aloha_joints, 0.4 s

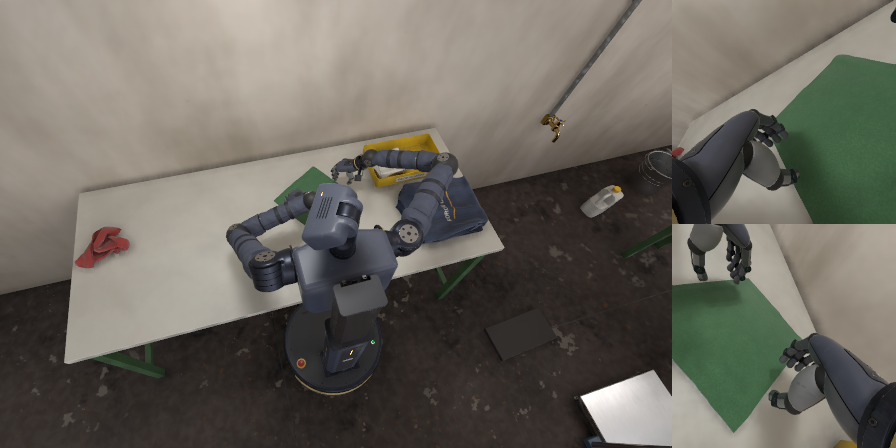R joints 102 49 -124 101 100 -26 -9, 552 -172 874, 2 3 -100, 61 79 3, 46, tips 15 16 124, 21 77 125, 4 78 125, -13 78 122, -28 80 109. L joints 52 19 -73 115 17 -114 93, 473 47 858, 4 2 -100, -92 -38 -4, 49, tips 15 -15 124, 21 -79 125, 4 -79 125, -13 -79 122, -28 -82 109. Torso joints 661. Base. Camera -368 184 2170, 47 -18 -87, -28 -96 5
[0.912, 0.335, -1.273, 2.012, 0.293, -1.997, 1.625, 0.51, 0.015, -0.015, 0.124, 0.021, -0.079, 0.125, 0.004, -0.079, 0.125, -0.013, -0.079, 0.122, -0.028, -0.082, 0.109, 1.778, 0.864, -2.158, 1.758, 1.742, -0.450, -0.153, 0.48, 0.015, 0.016, 0.124, 0.021, 0.077, 0.125, 0.004, 0.078, 0.125, -0.013, 0.078, 0.122, -0.028, 0.080, 0.109, 0.661, 0.000, 0.000, 0.000]

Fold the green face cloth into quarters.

[0.911, 0.326, -1.281, 2.004, 0.287, -1.986, 1.620, 0.52, 0.015, -0.015, 0.124, 0.021, -0.079, 0.125, 0.004, -0.079, 0.125, -0.013, -0.080, 0.122, -0.027, -0.081, 0.109, 1.728, 0.711, -2.138, 1.689, 1.517, -0.413, 0.186, 0.52, 0.015, 0.014, 0.124, 0.021, 0.079, 0.125, 0.004, 0.079, 0.125, -0.013, 0.079, 0.122, -0.028, 0.082, 0.109, 0.660, 0.000, 0.000, 0.000]
